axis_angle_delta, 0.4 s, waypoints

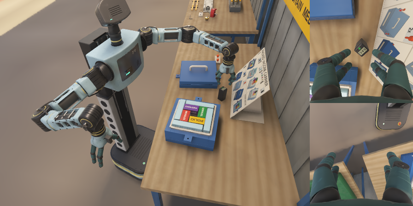R 306 -467 262, 0 0 -100, 0 100 0, 112, tips 19 -66 131, 19 66 131, -19 66 131, -19 -66 131. L 580 311 155, 0 0 -100, 95 33 0, 47, tips 19 32 131, 19 -32 131, -19 -31 131, -19 32 131. Base. Camera 783 -736 991, -42 58 -70, 86 51 -10

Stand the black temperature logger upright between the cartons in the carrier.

right position: 0.0 0.0 0.0
left position: 0.0 -0.1 -5.0; rotation: 0.08 0.16 0.98 0.5; gripper: 3.1; thumb: 0.0 -0.9 0.1; index: 0.0 0.8 0.0; middle: 0.0 0.8 0.0; ring: 0.0 -0.9 0.0
base: 0.0 0.0 0.0
